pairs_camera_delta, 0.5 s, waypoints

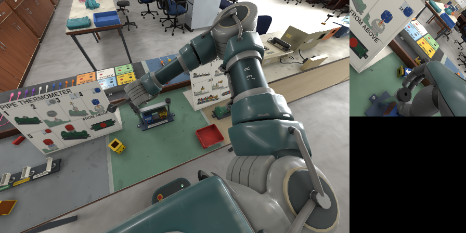R -200 -39 604, 0 54 84, -62 -66 42, 29, tips 15 25 125, 24 69 125, 5 68 126, -10 43 56, -22 41 51. Base. Head -24 57. Camera 657, 0 -54 -84

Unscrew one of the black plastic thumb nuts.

position x=-1 y=+1 z=+0 rotation rx=-0.1 ry=+35.3 rz=+55.7 grip=+7 thumb thumb_x=+0 thumb_y=-4 thumb_z=+0 index index_x=+0 index_y=+3 index_z=+0 middle middle_x=+1 middle_y=+4 middle_z=+0 ring ring_x=+0 ring_y=-2 ring_z=+8 little little_x=+0 little_y=-2 little_z=+7 | base forward=+0 left=+0 turn_left=+0.0
